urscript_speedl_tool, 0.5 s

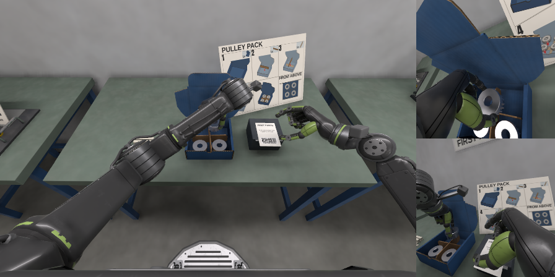R 230 403 369, -77 60 20, -2 -35 94, 39, tips 15 9 124, 15 84 125, 6 44 74, -10 40 66, -21 39 59. L 22 474 459, -1 100 0, 60 0 -80, 34, tips 15 -13 124, 15 -80 125, 6 -45 63, -10 -43 56, -22 -42 51. Base. Head 0 52. Camera 580, 0 78 62, 100 0 0

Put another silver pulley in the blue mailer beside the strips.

speedl(in_tool([0.000, 0.000, 0.000, 0.00, 0.00, 0.00]), a=5) # right
rq_move(150) # right
set_thumb([0.000, 0.000, 0.000]) # right
set_index([0.000, 0.000, 0.000]) # right
set_middle([0.000, 0.000, 0.000]) # right
set_ring([0.000, 0.000, 0.000]) # right
set_little([0.000, 0.000, 0.000]) # right
speedl(in_tool([0.020, 0.015, 0.002, 0.00, 0.00, -0.01]), a=5) # left
rq_move(204) # left
set_thumb([0.000, 0.000, 0.000]) # left
set_index([0.000, 0.000, 0.000]) # left
set_middle([0.000, 0.000, 0.000]) # left
set_ring([0.000, 0.000, 0.000]) # left
set_little([0.000, 0.000, 0.000]) # left
set_base([0.000, 0.000, 0.000])
set_head([0.00, 0.00])
